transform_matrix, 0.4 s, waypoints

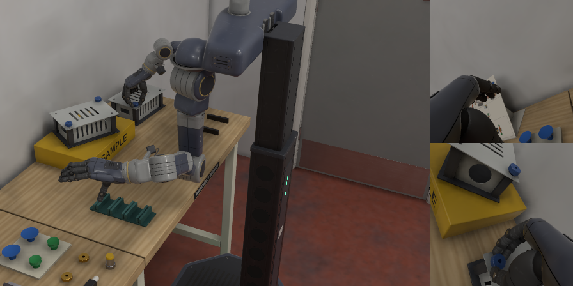R 483 -151 954, -1 0 -100, 79 61 -1, 16, tips 15 33 124, 24 63 125, 6 64 125, -10 42 56, -22 41 51. L 262 518 1077, 61 21 -77, -72 -26 -64, 96, tips 15 12 123, 21 -106 124, 4 -106 125, -13 -107 122, -28 -104 102. Base. Camera -513 1530 2009, 31 -79 -54, -92 -39 4
right matrix: -0.608 0.794 -0.009 0.483 0.794 0.608 -0.002 -0.151 0.004 -0.009 -1.000 0.954; gripper: 0.016; thumb: 0.015 0.033 0.124; index: 0.024 0.063 0.125; middle: 0.006 0.064 0.125; ring: -0.010 0.042 0.056; little: -0.022 0.041 0.051
left matrix: 0.335 -0.722 0.606 0.262 -0.942 -0.258 0.214 0.518 0.002 -0.642 -0.766 1.077; gripper: 0.096; thumb: 0.015 0.012 0.123; index: 0.021 -0.106 0.124; middle: 0.004 -0.106 0.125; ring: -0.013 -0.107 0.122; little: -0.028 -0.104 0.102
base: 0.000 0.000 0.000

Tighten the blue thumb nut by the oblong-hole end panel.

right matrix: -0.102 0.995 0.000 0.483 0.995 0.102 0.000 -0.151 0.000 0.000 -1.000 0.955; gripper: 0.001; thumb: 0.018 0.052 0.117; index: 0.022 0.051 0.121; middle: 0.006 0.055 0.122; ring: -0.010 0.043 0.056; little: -0.021 0.042 0.051
left matrix: 0.335 -0.721 0.606 0.262 -0.942 -0.258 0.214 0.519 0.002 -0.643 -0.766 1.076
